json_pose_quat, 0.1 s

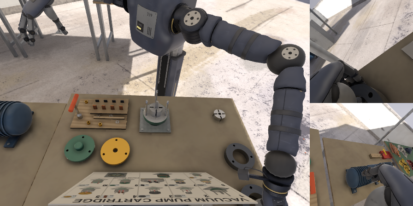R 510 -84 1177, 0 0 -100, 100 0 0, 96, tips 15 -12 123, 21 106 124, 4 106 125, -13 107 122, -28 104 102. L 359 771 855, 0 0 -100, -69 -73 0, 13, tips 8 -34 123, 21 -59 125, 4 -63 125, -13 -63 122, -28 -59 109. Base. Camera 670 565 1490, -51 -43 -75, -70 72 6
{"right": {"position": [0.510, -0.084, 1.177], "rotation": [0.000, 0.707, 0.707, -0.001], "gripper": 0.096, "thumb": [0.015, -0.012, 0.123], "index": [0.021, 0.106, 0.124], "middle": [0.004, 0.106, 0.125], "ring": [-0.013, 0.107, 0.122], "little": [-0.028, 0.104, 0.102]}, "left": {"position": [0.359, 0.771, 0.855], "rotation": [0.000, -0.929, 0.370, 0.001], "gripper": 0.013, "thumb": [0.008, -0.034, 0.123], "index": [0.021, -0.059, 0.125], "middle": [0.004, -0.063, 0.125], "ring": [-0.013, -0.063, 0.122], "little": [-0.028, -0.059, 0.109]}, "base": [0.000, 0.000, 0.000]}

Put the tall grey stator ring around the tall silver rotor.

{"right": {"position": [0.510, -0.085, 1.177], "rotation": [0.000, 0.707, 0.707, 0.000]}, "left": {"position": [0.350, 0.771, 0.856], "rotation": [-0.004, -0.964, 0.266, -0.001], "gripper": 0.000, "thumb": [0.025, -0.073, 0.103], "index": [0.020, -0.042, 0.118], "middle": [0.004, -0.049, 0.119], "ring": [-0.012, -0.053, 0.118], "little": [-0.027, -0.057, 0.108]}}
